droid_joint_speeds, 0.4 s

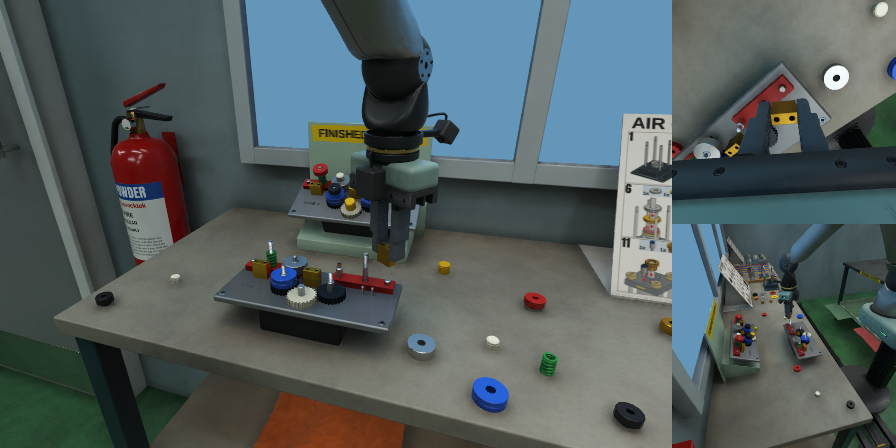R joints -13 32 -26 105 18 47 14, 539 -65 120, 0 0 -100, -59 -80 0, 23. Torso joints 505. Base. Camera 92 -137 345, 87 29 -39, 31 -95 -1

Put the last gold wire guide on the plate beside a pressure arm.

[0.10, -0.16, 0.27, 0.08, -0.26, 0.00, -0.91, 0.83, 0.000, 0.000, 0.000, 0.000]
